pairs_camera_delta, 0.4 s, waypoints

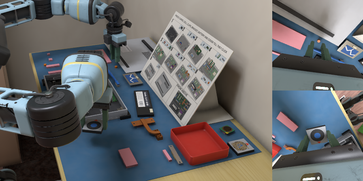R -128 103 1139, -1 87 50, -99 -8 13, 59. L -91 -142 1622, -1 86 50, 58 42 -70, 24. Base. Camera 734, 1 -87 -50

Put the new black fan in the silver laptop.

R: position x=+3 y=-41 z=+71 rotation rx=+0.2 ry=+25.4 rz=+14.5 grip=-10 | L: position x=+0 y=+0 z=+0
